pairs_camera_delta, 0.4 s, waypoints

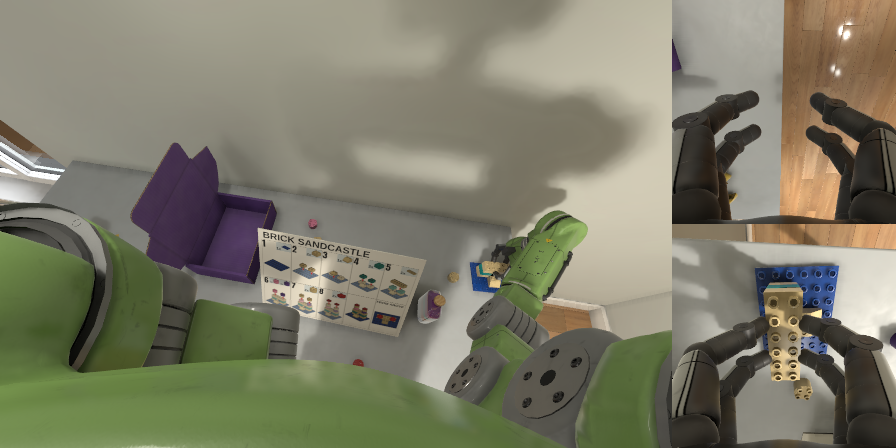R 511 133 846, 1 46 89, -11 88 -46, 24, tips 18 -20 145, 18 21 146, -18 21 146, -18 -20 146. L -496 275 602, 0 46 89, -17 88 -45, 46, tips 18 31 147, 18 -31 147, -18 -31 147, -18 31 147. Base. Camera 883, 0 -45 -89

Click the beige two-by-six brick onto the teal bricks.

R: position x=-4 y=+12 z=+16 rotation rx=-0.1 ry=+0.0 rz=+0.0 grip=-15 thumb thumb_x=+0 thumb_y=+30 thumb_z=-17 index index_x=+0 index_y=-44 index_z=-27 middle middle_x=+0 middle_y=-45 middle_z=-28 ring ring_x=+0 ring_y=+44 ring_z=-27 | L: position x=-1 y=+1 z=+0 grip=+1 thumb thumb_x=+0 thumb_y=+0 thumb_z=+0 index index_x=+0 index_y=+0 index_z=+0 middle middle_x=+0 middle_y=+0 middle_z=+0 ring ring_x=+0 ring_y=+0 ring_z=+0 | base forward=+0 left=+0 turn_left=+0.0
